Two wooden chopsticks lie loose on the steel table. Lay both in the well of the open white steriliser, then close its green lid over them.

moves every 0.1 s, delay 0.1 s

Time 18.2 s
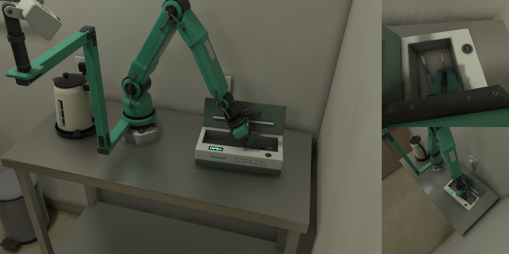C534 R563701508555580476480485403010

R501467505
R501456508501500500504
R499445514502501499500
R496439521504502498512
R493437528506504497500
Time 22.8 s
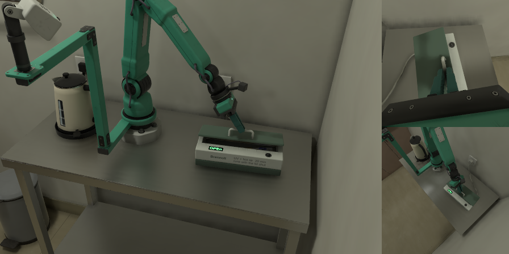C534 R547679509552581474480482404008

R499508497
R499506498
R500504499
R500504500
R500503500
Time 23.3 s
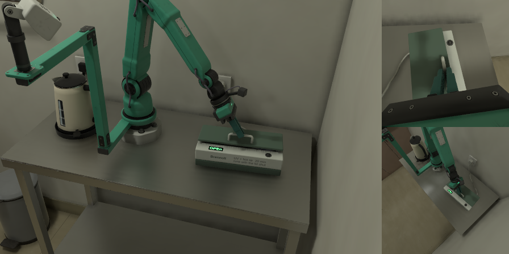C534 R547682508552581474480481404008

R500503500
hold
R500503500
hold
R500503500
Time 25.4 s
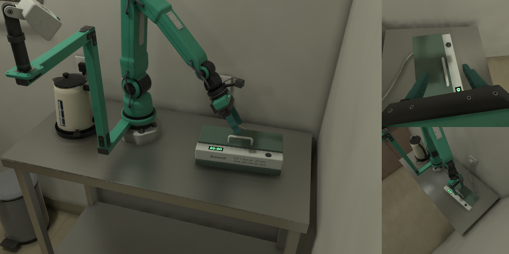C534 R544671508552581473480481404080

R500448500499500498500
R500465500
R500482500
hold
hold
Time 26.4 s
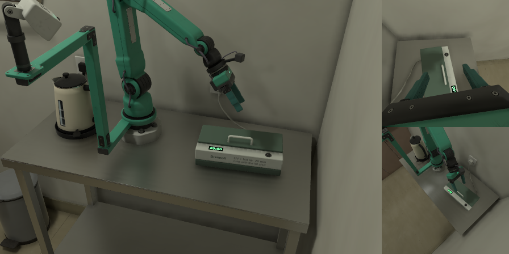C534 R544652509555579472480480404080

hold
hold
hold
hold
hold
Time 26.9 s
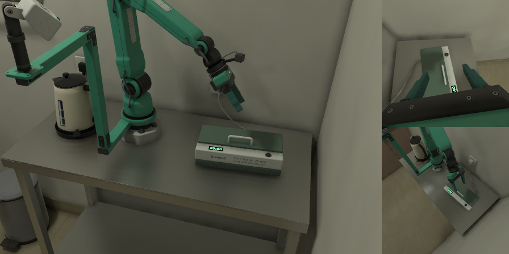C534 R544652509555579472480480404080

done
